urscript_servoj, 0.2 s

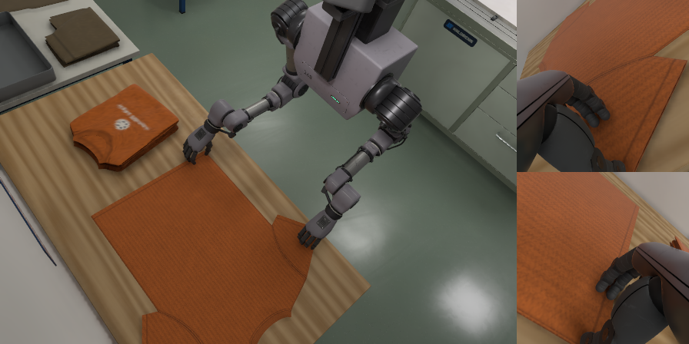R joints -23 -4 112 -2 -51 -2, 345 -252 16, 1 0 -100, 100 0 1, 50, tips 15 14 125, 23 79 125, 5 78 125, -14 80 122, -35 80 110. L joints -44 -4 121 -1 -39 -3, 224 255 16, 2 0 -100, -100 0 -2, 51, tips 15 -13 124, 23 -79 125, 5 -79 125, -14 -79 122, -35 -80 109. Torso joints 554. Base. Camera 928 443 1362, -45 -31 -84, -74 65 16
servoj([-0.4071, -0.0708, 1.9528, -0.0430, -0.8866, -0.0313]) # right
rq_move(122) # right
set_thumb([0.015, 0.014, 0.125]) # right
set_index([0.023, 0.079, 0.125]) # right
set_middle([0.005, 0.078, 0.125]) # right
set_ring([-0.014, 0.080, 0.122]) # right
set_little([-0.035, 0.080, 0.110]) # right
servoj([-0.7665, -0.0738, 2.1185, -0.0168, -0.6851, -0.0604]) # left
rq_move(120) # left
set_thumb([0.015, -0.013, 0.124]) # left
set_index([0.023, -0.079, 0.125]) # left
set_middle([0.005, -0.079, 0.125]) # left
set_ring([-0.014, -0.079, 0.122]) # left
set_little([-0.035, -0.080, 0.109]) # left
set_torso([0.554])
set_base([0.000, 0.000, 0.0000])

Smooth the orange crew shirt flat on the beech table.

servoj([-0.4054, -0.0690, 1.9446, -0.0410, -0.8820, -0.0304]) # right
rq_move(140) # right
set_thumb([0.015, 0.019, 0.125]) # right
set_index([0.023, 0.074, 0.125]) # right
set_middle([0.005, 0.074, 0.125]) # right
set_ring([-0.014, 0.075, 0.122]) # right
set_little([-0.034, 0.077, 0.110]) # right
servoj([-0.7660, -0.0730, 2.1126, -0.0154, -0.6773, -0.0610]) # left
rq_move(139) # left
set_thumb([0.015, -0.018, 0.124]) # left
set_index([0.023, -0.074, 0.125]) # left
set_middle([0.005, -0.074, 0.125]) # left
set_ring([-0.014, -0.074, 0.122]) # left
set_little([-0.034, -0.074, 0.109]) # left
